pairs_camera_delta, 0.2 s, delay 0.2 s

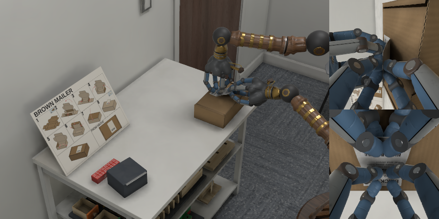R 252 -98 2367, 0 79 61, -98 12 -16, 18, tips 0 -17 177, 18 0 178, 0 21 178, -21 0 178. L 317 -87 2324, -79 -6 61, 58 25 77, 2, tips 0 10 179, 12 -1 179, 1 -12 179, -10 -1 179. Base. Camera 1445, -1 -80 -60

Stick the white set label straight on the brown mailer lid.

R: position x=+0 y=+1 z=+1 rotation rx=+0.0 ry=+0.1 rz=-0.1 grip=+19 thumb thumb_x=+0 thumb_y=-17 thumb_z=+7 index index_x=+9 index_y=-1 index_z=+4 middle middle_x=+0 middle_y=+1 middle_z=+1 ring ring_x=-1 ring_y=+0 ring_z=+1 | L: position x=+0 y=+0 z=+0 rotation rx=-0.1 ry=+0.0 rz=+0.1 grip=-2 thumb thumb_x=+0 thumb_y=-8 thumb_z=-5 index index_x=-10 index_y=+1 index_z=-5 middle middle_x=-1 middle_y=+11 middle_z=-6 ring ring_x=+17 ring_y=+0 ring_z=-11
